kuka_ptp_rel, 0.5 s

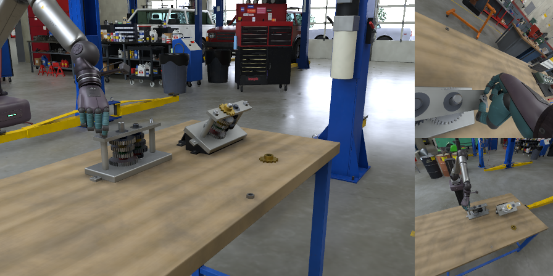R joints -37 41 -35 92 -8 27 54, 632 60 973, -2 0 -100, 84 -54 -2, 11, tips 17 28 107, 18 65 108, 6 43 74, -10 40 65, -22 39 58. Torso joints 700. Base. Camera 1447 -638 1256, -54 80 -27, 83 56 0

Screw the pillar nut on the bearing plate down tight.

PTP_REL {A1 38.70, A2 -3.02, A3 41.29, A4 0.77, A5 10.09, A6 -6.26, A7 -56.35}
GRIP(11.3)
SET_ring({ring_x 0.0, ring_y 0.0, ring_z 1.1})
